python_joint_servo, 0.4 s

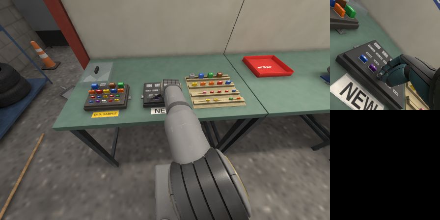R joints 56 -24 67 124 28 24 -4, 460 125 47, 13 2 -99, 99 1 13, 0, tips 13 36 103, 20 47 105, 5 47 104. Torso joints 403. Base. Camera 12 152 505, 62 -5 -78, -8 -100 0
arm.servo_j([0.976, -0.417, 1.163, 2.156, 0.489, 0.417, -0.074])
arm.gripper.move(0.000)
arm.move_thumb(0.013, 0.036, 0.103)
arm.move_index(0.020, 0.047, 0.105)
arm.move_middle(0.005, 0.047, 0.104)
torso.move(0.403)
base.move(0.000, 0.000, 0.000)

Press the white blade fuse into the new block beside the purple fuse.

arm.servo_j([0.967, -0.423, 1.149, 2.151, 0.486, 0.443, -0.073])
arm.move_thumb(0.013, 0.035, 0.103)
arm.move_index(0.020, 0.048, 0.105)
arm.move_middle(0.005, 0.048, 0.105)
torso.move(0.402)
